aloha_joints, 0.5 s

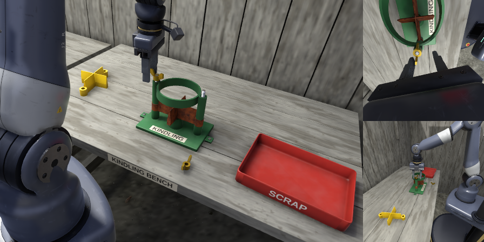R joints -26 24 90 0 66 82, 436 184 952, 1 0 -100, -82 -57 -1, 48. Torso joints 437. Base. Camera 21 -398 1322, 56 58 -60, 76 -64 8
[-0.456, 0.418, 1.564, -0.005, 1.151, 1.429, 0.43, 0.437, 0.000, 0.000, 0.000]

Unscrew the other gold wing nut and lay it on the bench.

[-0.416, 0.456, 1.534, 0.001, 1.141, 1.391, 0.43, 0.437, 0.000, 0.000, 0.000]
